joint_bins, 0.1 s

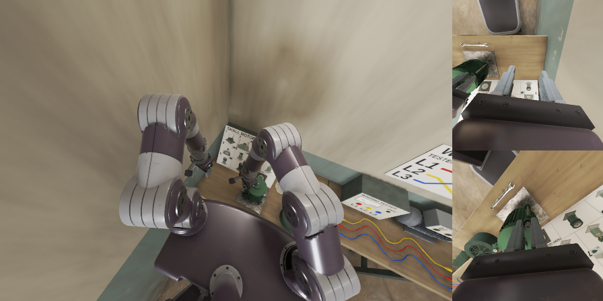R joints -40 51 15 105 -1 9 79, 336 46 192, 1 0 -100, 61 79 0, 16. L joints 18 -10 63 110 0 18 -34, 284 264 298, 0 0 -100, 28 96 0, 50. Torso joints 941. Base. Camera 8 29 986, 52 21 -83, 38 -92 0

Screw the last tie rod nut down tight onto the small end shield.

129 128 128 128 133 128 80 44 128 128 128 128 128 128 128 137 128 128 128 128
